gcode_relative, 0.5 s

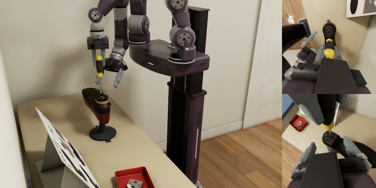R 358 -5 275, 59 37 -72, 52 -85 0, 94. L 394 3 383, 1 0 -100, 93 -37 0, 29. Base. Camera 919 1213 795, -48 -78 -40, -85 53 -1

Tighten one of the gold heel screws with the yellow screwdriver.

T1 G91 G1 X-0.3 Y-0.1 Z0.1
T2 G91 G1 X-1.7 Y3.4 Z-0.7 A0.0 B0.4 C-64.1 S0.0
